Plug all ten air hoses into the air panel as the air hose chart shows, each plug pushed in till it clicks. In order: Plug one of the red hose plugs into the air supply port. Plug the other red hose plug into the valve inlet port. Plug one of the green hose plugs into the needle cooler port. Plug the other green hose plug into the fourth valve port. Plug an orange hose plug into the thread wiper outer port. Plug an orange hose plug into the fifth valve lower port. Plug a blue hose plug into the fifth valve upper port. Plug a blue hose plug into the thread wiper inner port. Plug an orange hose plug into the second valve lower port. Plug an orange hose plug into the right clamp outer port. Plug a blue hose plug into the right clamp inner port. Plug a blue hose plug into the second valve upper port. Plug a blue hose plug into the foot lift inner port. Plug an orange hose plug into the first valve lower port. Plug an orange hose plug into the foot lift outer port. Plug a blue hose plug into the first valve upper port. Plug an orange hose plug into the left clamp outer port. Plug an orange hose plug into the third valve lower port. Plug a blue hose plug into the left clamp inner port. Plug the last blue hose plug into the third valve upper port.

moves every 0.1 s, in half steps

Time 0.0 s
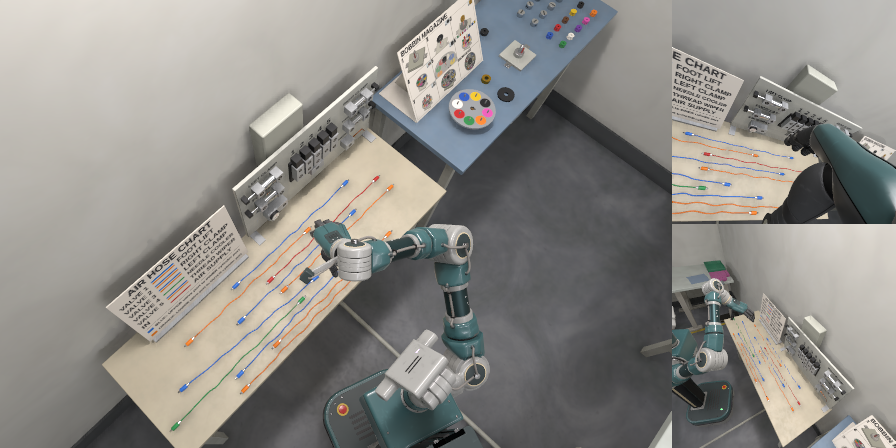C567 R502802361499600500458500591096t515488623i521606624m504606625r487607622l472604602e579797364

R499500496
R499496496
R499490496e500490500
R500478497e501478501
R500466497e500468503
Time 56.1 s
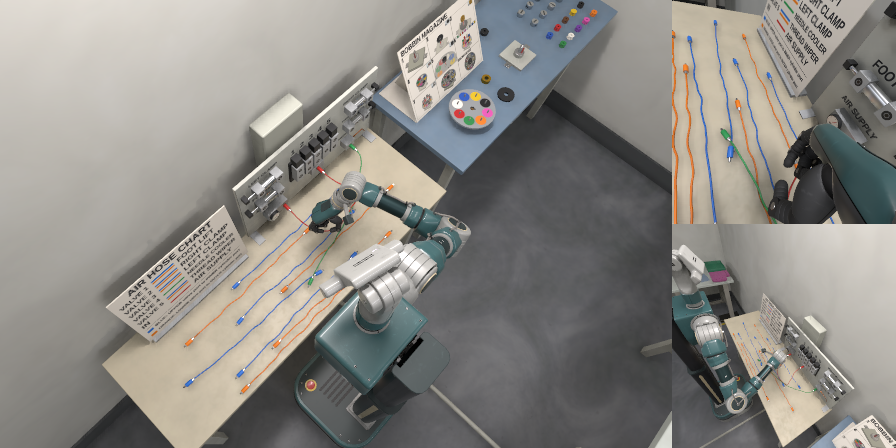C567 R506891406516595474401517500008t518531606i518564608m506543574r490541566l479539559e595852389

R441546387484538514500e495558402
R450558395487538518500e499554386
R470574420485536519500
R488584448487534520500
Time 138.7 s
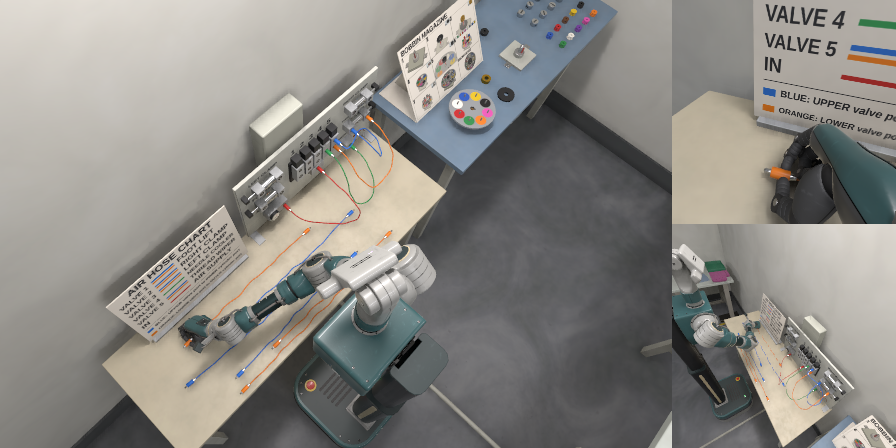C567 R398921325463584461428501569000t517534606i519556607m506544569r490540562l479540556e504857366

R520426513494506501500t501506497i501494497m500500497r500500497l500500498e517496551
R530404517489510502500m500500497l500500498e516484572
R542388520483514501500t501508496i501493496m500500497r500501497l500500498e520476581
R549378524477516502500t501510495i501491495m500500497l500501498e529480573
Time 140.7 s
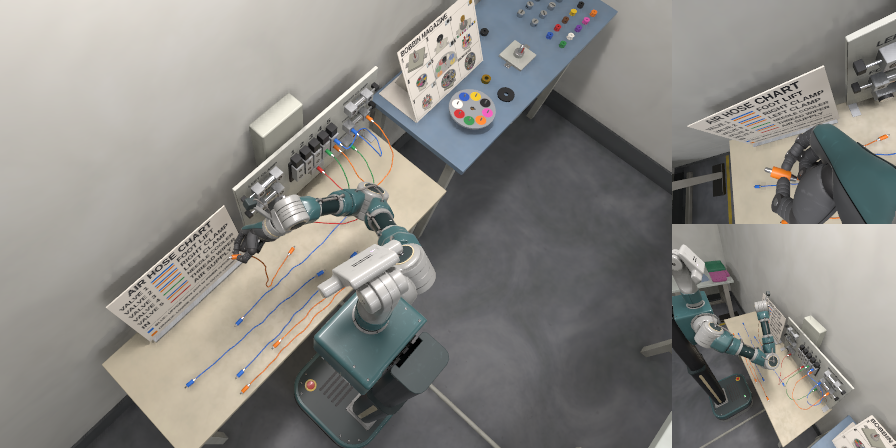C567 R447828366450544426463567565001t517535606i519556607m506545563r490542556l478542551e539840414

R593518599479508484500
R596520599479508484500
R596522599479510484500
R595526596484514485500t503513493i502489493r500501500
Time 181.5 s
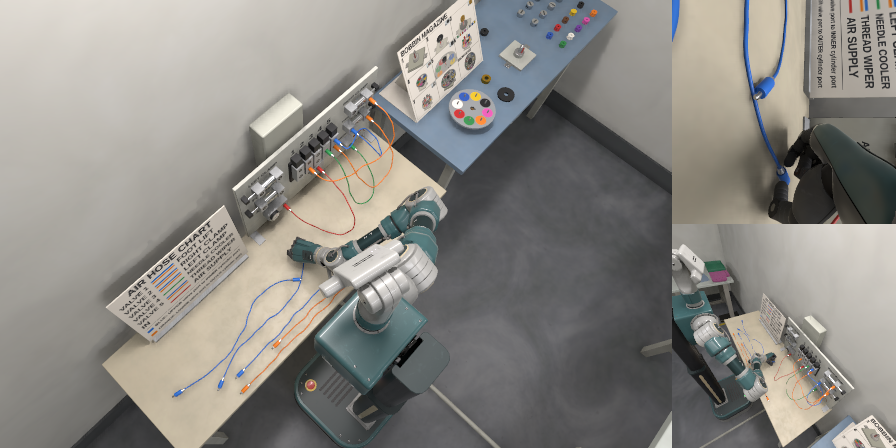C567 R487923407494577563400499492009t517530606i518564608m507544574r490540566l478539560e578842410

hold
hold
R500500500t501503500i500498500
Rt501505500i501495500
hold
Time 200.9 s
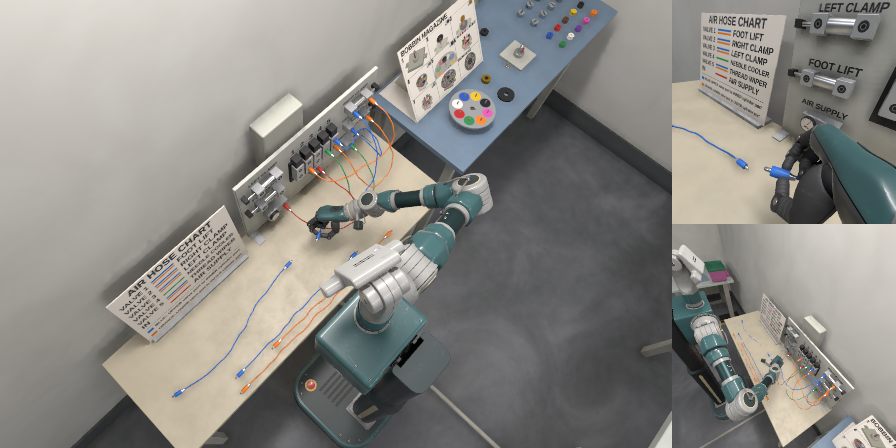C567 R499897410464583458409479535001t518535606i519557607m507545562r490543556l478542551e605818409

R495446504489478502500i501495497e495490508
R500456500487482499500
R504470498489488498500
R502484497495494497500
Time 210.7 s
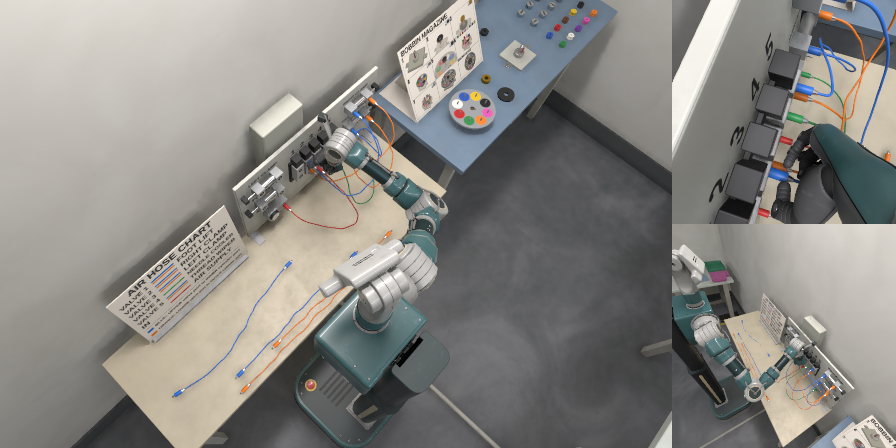C567 R495867457432572487558564550008t515531605i518563608m507544565r490542557l478541552e579844408

R551472483508494495500t502499501m500499507r500499504l501497504
R564478474518488490500m499500506r500497504l501498505
R577496468530482483500r500498503l500500503
R582518467538476477500r500499503l500501503e604458459
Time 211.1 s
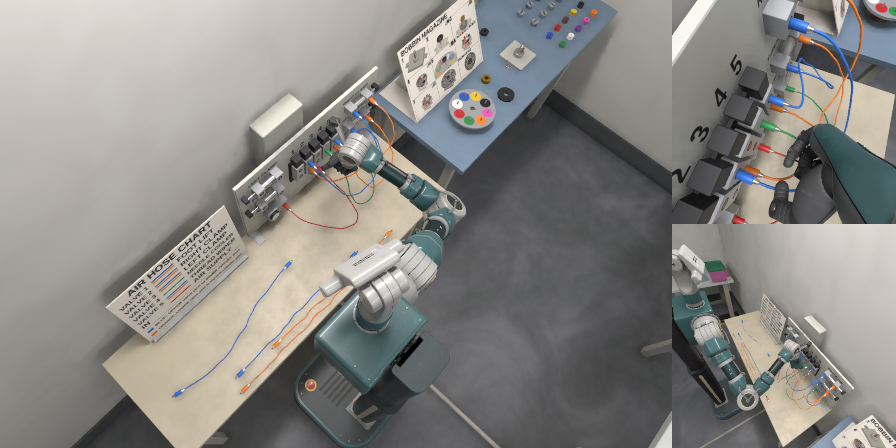C567 R508864454437578491558554561008t517530606i518564608m506543573r490539562l478539557e593839405

R585540471543470473500m500500501l500500502
R583554477543466470500m500500501r500500502
R580564478539466468500r500500502
R575570472539466465500r500501501
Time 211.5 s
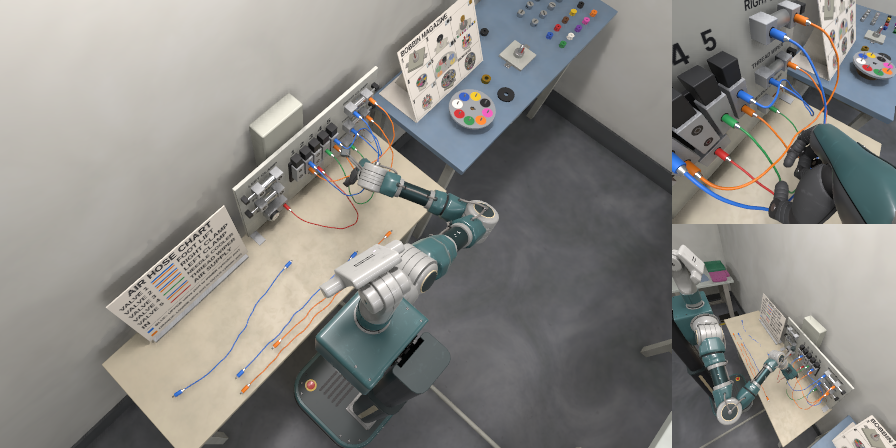C567 R526874449455589504548521585009t517530606i518564608m506543574r490539565l478539559e612831393

R566574456535466463500r500501501l501500500
R554574442532464461500e543484447
R534572427528464459500e527490465
R519568417524462458500
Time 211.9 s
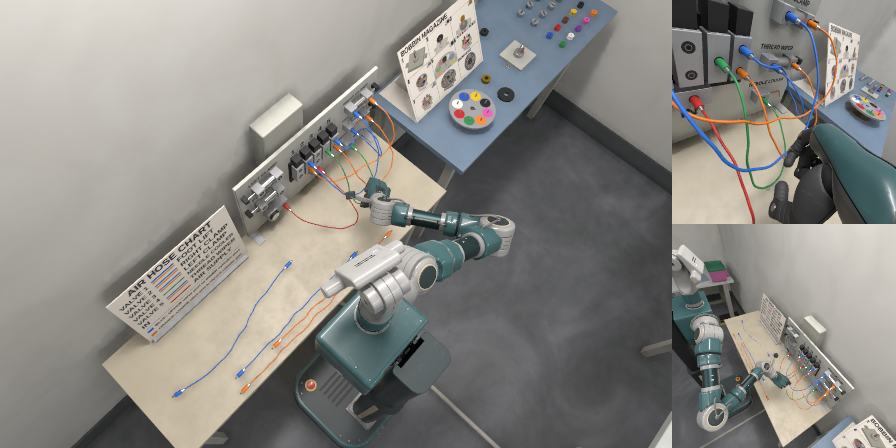C567 R539889439478596516525490596009t517530606i518564608m506543574r490540566l479539559e621829383

R502562411519462455500
R492558408514462455500
R485552408510460454500
R485550408508460453500
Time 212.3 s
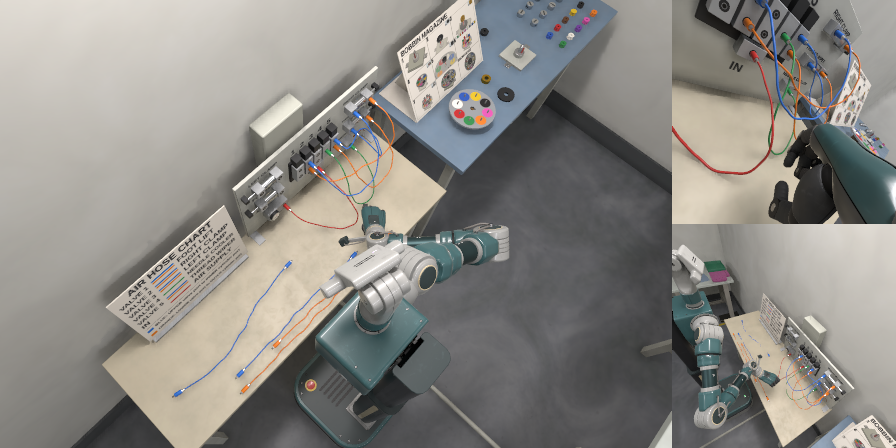C567 R539901421502597525492476597009t517530606i518564608m506543574r490540566l479539559e619835379

R482544408506458454500
R480542409500458455500
R480536409499456457500
R478530408499456457500e476534485
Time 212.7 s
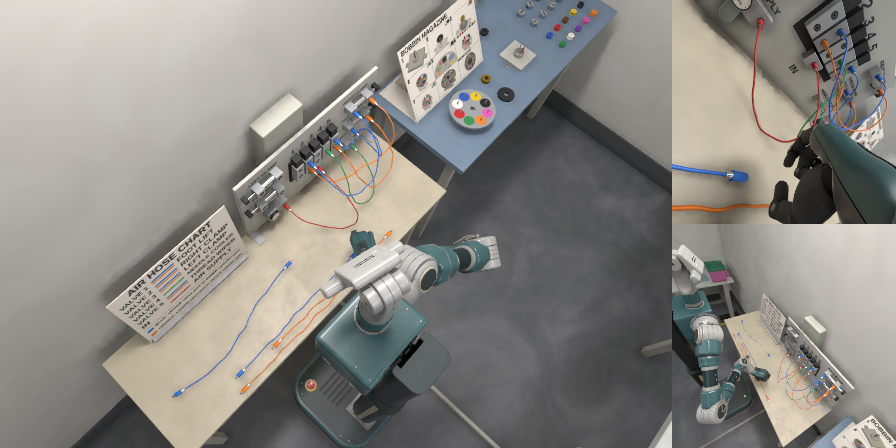C567 R536910402524592531457481588009t517530606i518564608m506543574r490540566l479539559e614844374

R480524409500456460500e476532485
R480520416497460463500e479530484
R484514435497468472500
R489508458497478482500
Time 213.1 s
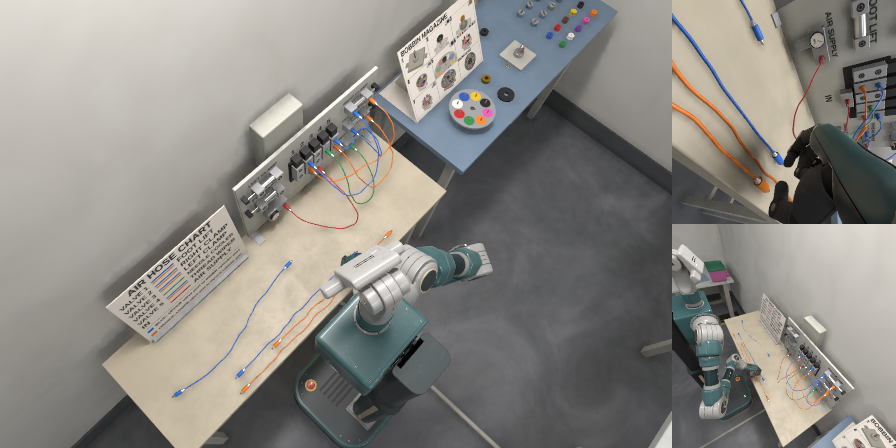C567 R533913386537584540431496572009t517530606i518564608m506543574r490540566l479539559e610851371

R495504478
R498502492499496497500
hold
hold
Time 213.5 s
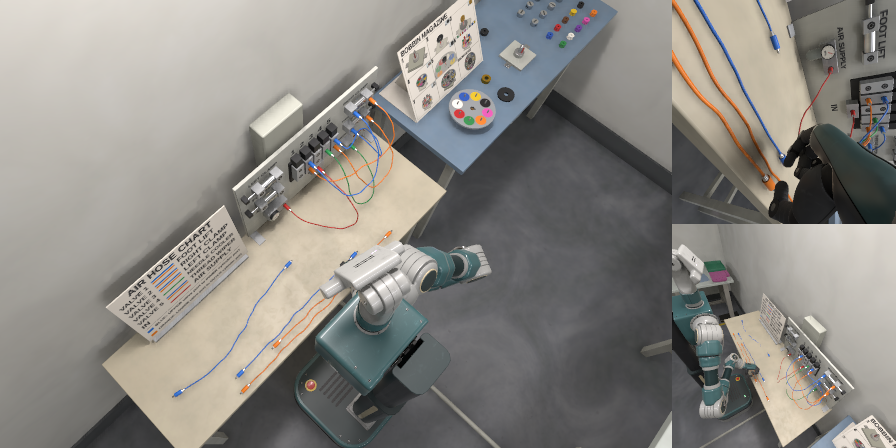C567 R533914383538582542427499568009t517530606i518564608m506543574r490540566l479539559e609852370

hold
hold
R497500501
hold
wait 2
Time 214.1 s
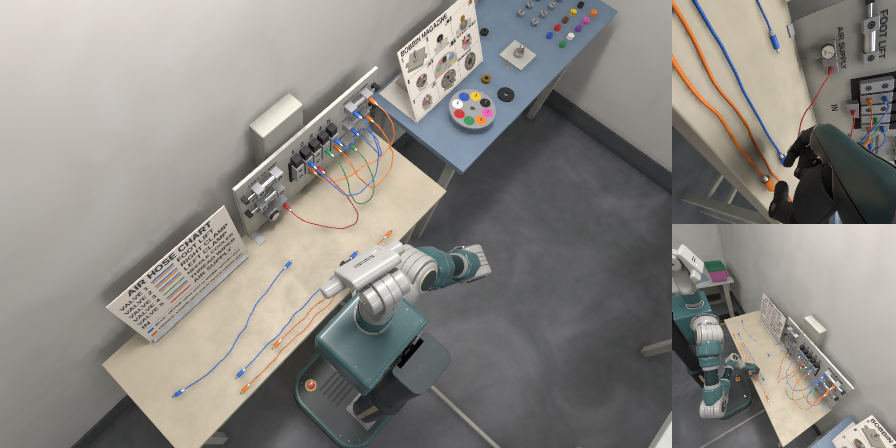C567 R533914383538583542427499568009t517530606i518564608m506543574r490540566l479539559e609852370

R507512507504500498500
R516524515507500493500
R523532519508500491500
R522532518510500492500
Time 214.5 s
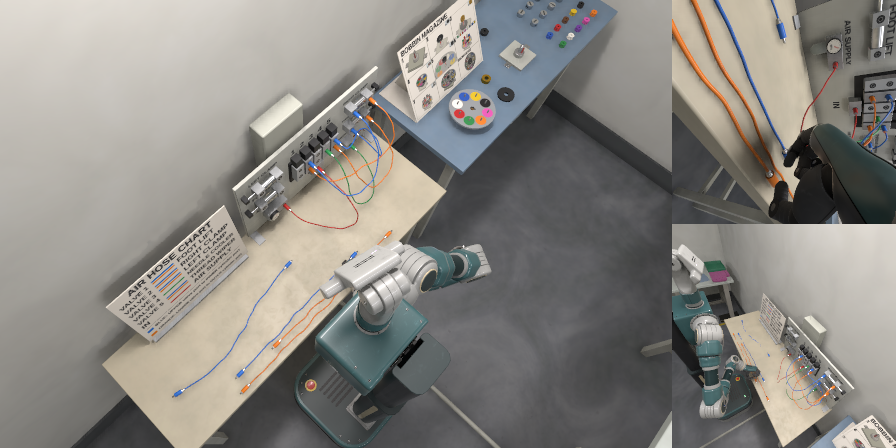C567 R536918386541579545427499568009t517530606i518564608m506543574r490540566l479539559e609851370

R514532511
R507528504
R500518500
hold
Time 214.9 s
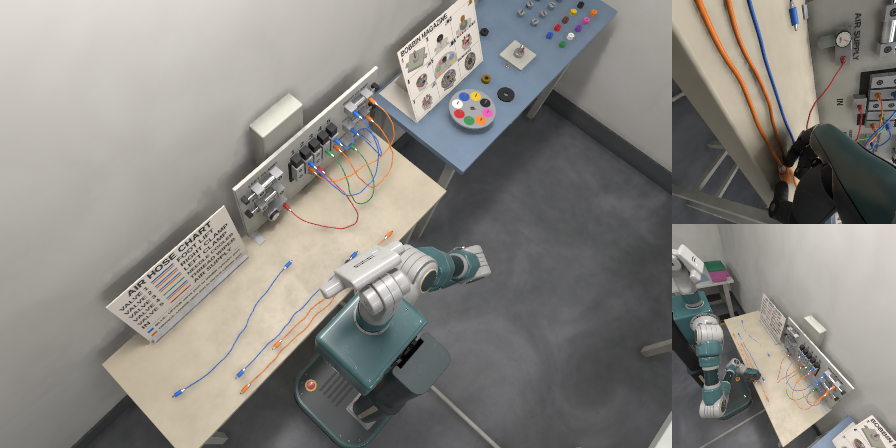C567 R538922388542577547427498568008t517530606i518563607m506543574r490540566l479539559e609852370

hold
hold
R502504501t501503500i500499501
Rt500505500i500496501
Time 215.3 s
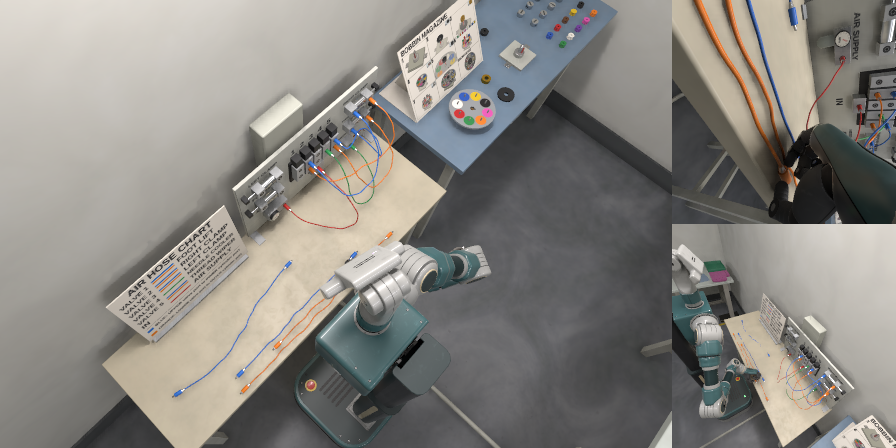C567 R538922388542578547427498568008t517530606i518563607m506543574r490540566l479539559e609852370

hold
R503504499499502497500t500503500
Ri500501501
Rt501501500
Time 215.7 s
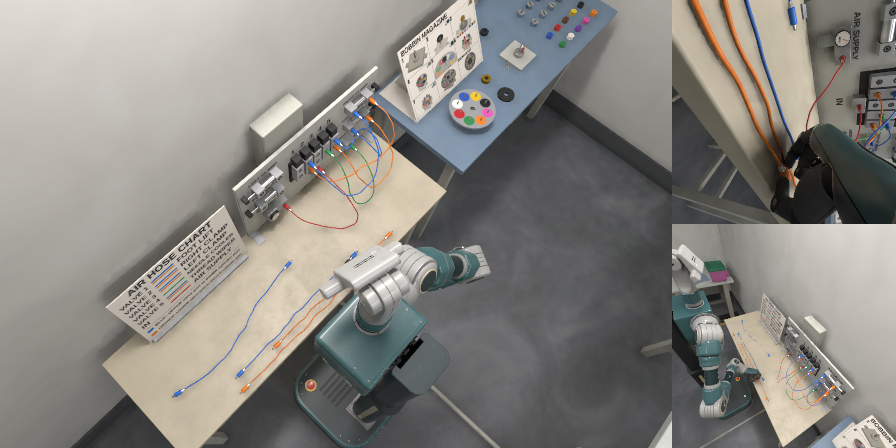C567 R537922388542577547427498569002t517535606i518562607m506543574r490540566l479539559e609852370

Rt500502500
Rt500502500
R503500499t500502500i500501501
R501494498t500502500
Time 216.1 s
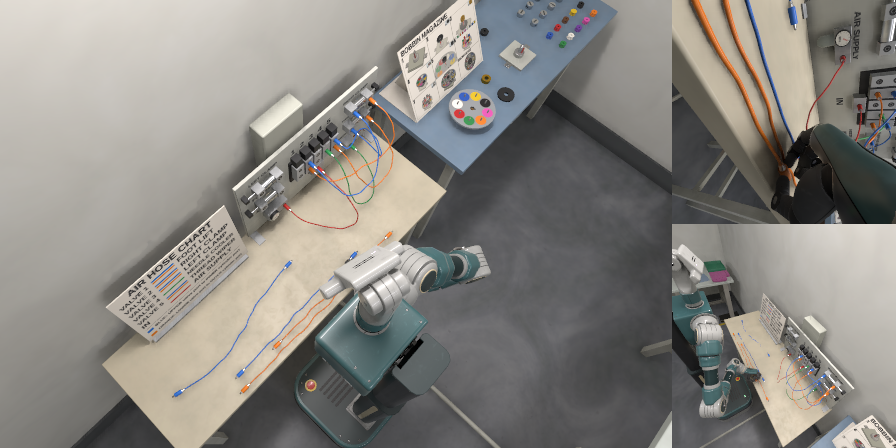C567 R538922388543577547427498569001t518537607i518563607m506543574r490540566l479539559e609852370

R501490498
R499488497
Rt500501500
R497496498
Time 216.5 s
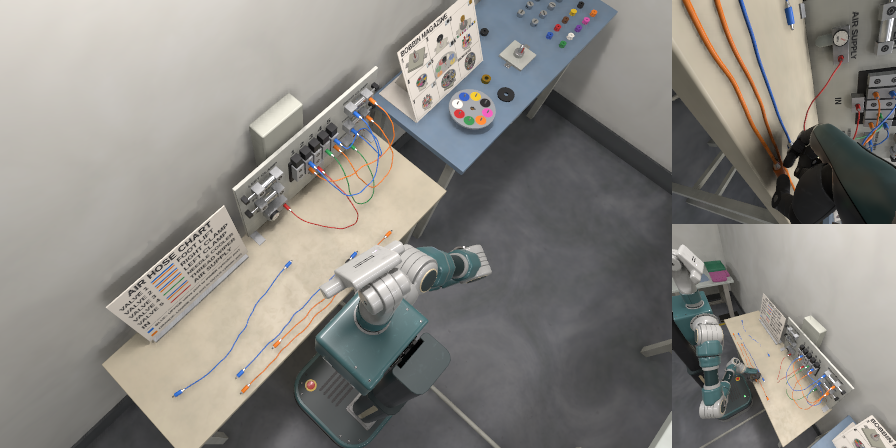C567 R538920388543577547427499569000t518538607i518563608m506543574r490540566l479539559e609852370

Rt500501500
hold
Rt500499499i500497499
Rt500497500i500499500
R496500495t500501500i500495500
R490500489
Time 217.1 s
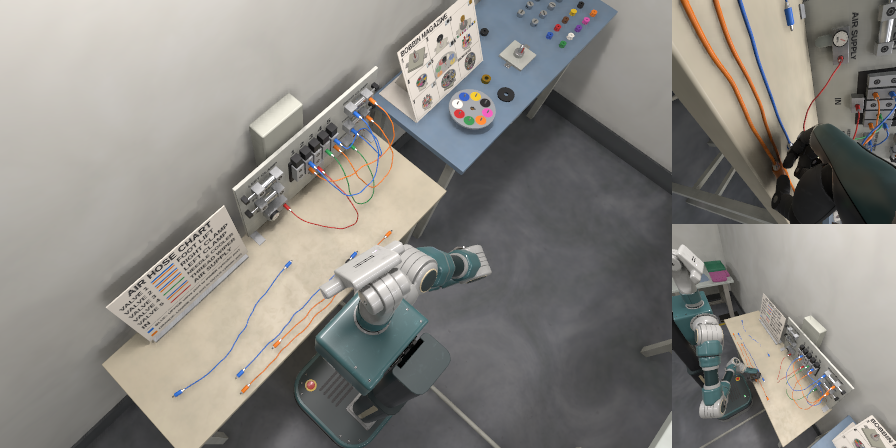C567 R538920388543577547427499569000t518537606i518562608m506543574r490540566l479539559e609852370

R485500483i500495500
R483502482i501495500
R485506483t501502497i501495497m500500499r500500499e488512497
R485508486t501508494i502490494m500500497r500500497l500500497
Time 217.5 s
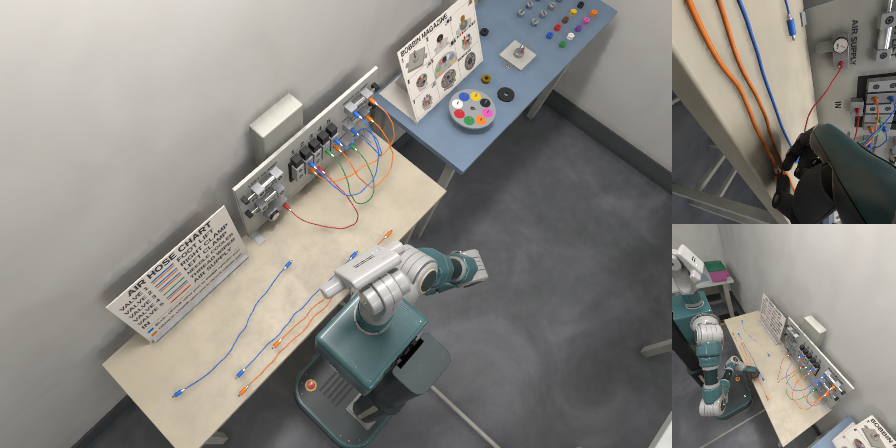C567 R535921385543577547427499569000t517538607i518559609m506543574r490540566l479539559e607855368

R491508492t503513490i503487490
Rt503514491i503487491m500500497r500500497
Rt504515491i503486491m500500497r500500497l501501498
Rt504515492i503486492m500500497l501501498
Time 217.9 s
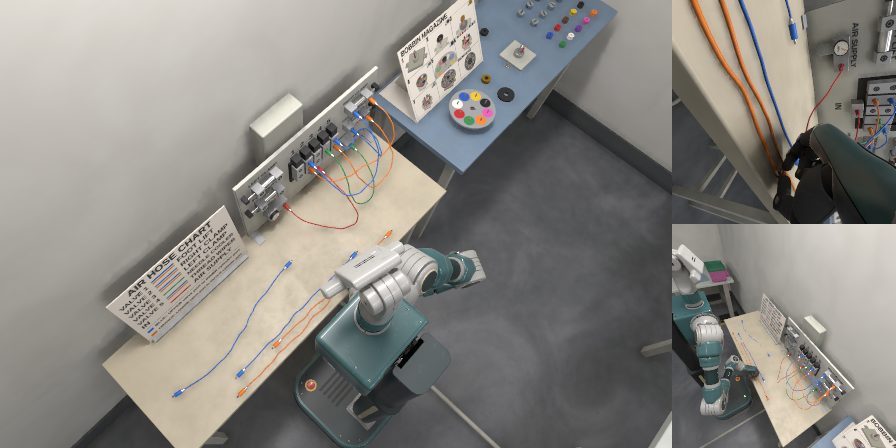C567 R534921384543577547428499569000t516537606i518559608m506543569r490540561l479540556e606855367

Rt503513493i502488493
Rt501505497i501495497m500500501r500500501l500499500
Rt500499500i500500499l500499501
Ri500501500
